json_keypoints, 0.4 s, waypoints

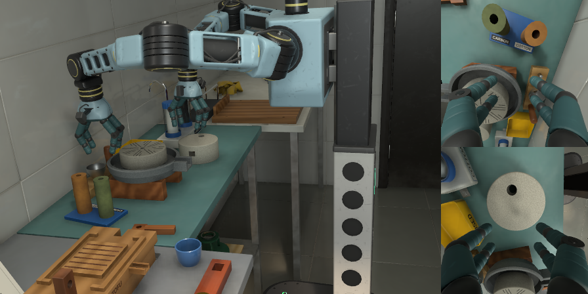R 400 -4 930, 3 9 -100, -98 22 -1, 69, tips 19 -43 131, 19 42 131, -19 42 131, -19 -42 131. L 523 306 958, 1 -9 -100, 99 13 -1, 50, tips 19 32 131, 19 -35 131, -19 -37 132, -19 36 132. Base. Camera -179 1368 1367, 31 -89 -33, -95 -31 -7
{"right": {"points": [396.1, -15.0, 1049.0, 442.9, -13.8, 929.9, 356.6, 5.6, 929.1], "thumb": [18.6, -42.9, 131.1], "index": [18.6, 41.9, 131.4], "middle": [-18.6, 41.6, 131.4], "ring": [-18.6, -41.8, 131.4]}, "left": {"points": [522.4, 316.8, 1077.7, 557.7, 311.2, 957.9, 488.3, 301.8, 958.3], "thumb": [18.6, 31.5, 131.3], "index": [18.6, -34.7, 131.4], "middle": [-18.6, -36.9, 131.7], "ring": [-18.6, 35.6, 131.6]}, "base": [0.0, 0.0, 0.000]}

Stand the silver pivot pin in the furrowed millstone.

{"right": {"points": [363.3, -117.4, 1019.5, 412.2, -122.4, 899.9, 320.4, -93.4, 899.9], "thumb": [18.6, -45.9, 131.0], "index": [18.6, 46.4, 131.3], "middle": [-18.6, 46.1, 131.3], "ring": [-18.6, -46.2, 131.4]}, "left": {"points": [584.0, 310.8, 1040.7, 607.3, 316.8, 920.7, 563.6, 297.2, 920.8], "thumb": [18.6, 21.0, 131.3], "index": [18.6, -22.6, 131.4], "middle": [-18.6, -22.2, 131.7], "ring": [-18.6, 23.7, 131.6]}, "base": [-0.1, 0.1, 0.000]}
